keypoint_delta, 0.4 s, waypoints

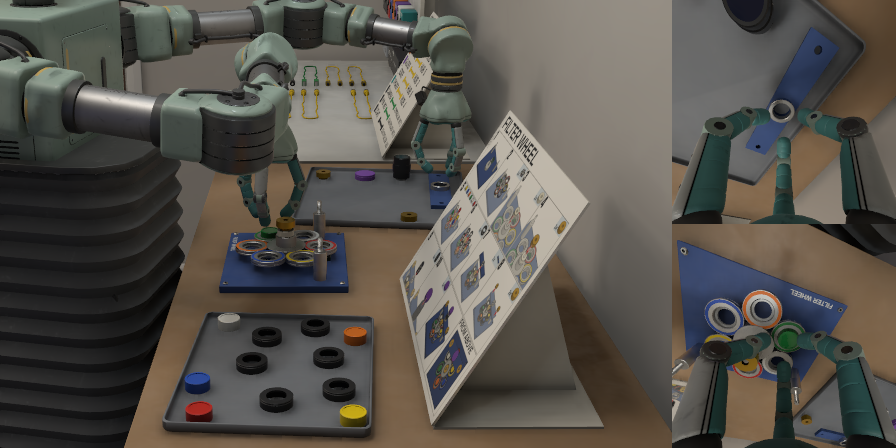R -103 500 1467, 0 100 0, 16 0 99, 36, tips 0 -26 146, 22 13 146, -23 13 146. L 210 516 1796, 0 100 0, 56 0 83, 37, tips 0 27 147, 23 -13 146, -22 -13 146. Base. Camera 573, 0 33 94, 100 -1 0

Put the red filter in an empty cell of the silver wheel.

R489455361484501501516501501t500499500i501500500m500500500 L500500500503500503497500496t500500500i500500500m500500500 B500500500
